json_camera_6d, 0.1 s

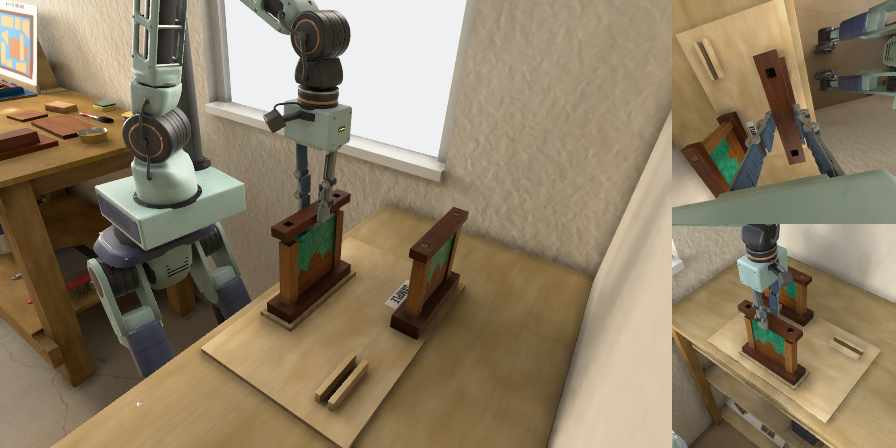R -40 -32 753, -6 86 50, -82 -34 47, 31. Camera 565, 5 -86 -51
{"arm": {"position": [-0.040, -0.032, 0.753], "rotation": [-0.576, 0.380, -0.724, -0.815, -0.335, 0.473], "gripper": 0.031}}

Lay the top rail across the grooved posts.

{"arm": {"position": [-0.040, -0.027, 0.755], "rotation": [-0.576, 0.380, -0.724, -0.815, -0.334, 0.473], "gripper": 0.000}}
